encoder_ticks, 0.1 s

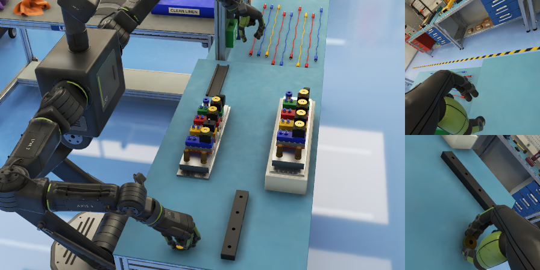R joints 123 92 -126 102 96 -50 -12, 437 -460 17, 1 0 -100, 95 33 1, 18, tips 16 30 124, 24 62 126, 6 64 125, -10 40 61, -21 40 55. L joints 136 54 -120 102 79 -88 80, 508 339 207, 0 3 -100, -78 -62 -2, 36, tips 15 -21 124, 24 -72 125, 7 -72 125, -10 -40 66, -22 -40 59. Torso joints 336. Base. Camera 722 -1368 1122, -18 77 -62, 98 21 -3
3447,3100,616,3203,3135,1474,1908,18,16,30,124,24,62,126,6,64,125,-10,40,61,-21,40,55,3595,2658,686,3208,2949,1043,2957,36,15,-21,124,24,-72,125,7,-72,125,-10,-40,66,-22,-40,59,336,0,0,2048

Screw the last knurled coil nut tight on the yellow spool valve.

3452,3102,629,3208,3133,1457,1913,3,16,42,120,23,56,123,6,57,123,-10,40,58,-21,40,53,3595,2658,686,3208,2949,1043,2957,36,16,-21,124,24,-72,125,7,-73,125,-10,-40,66,-21,-40,59,336,0,0,2048
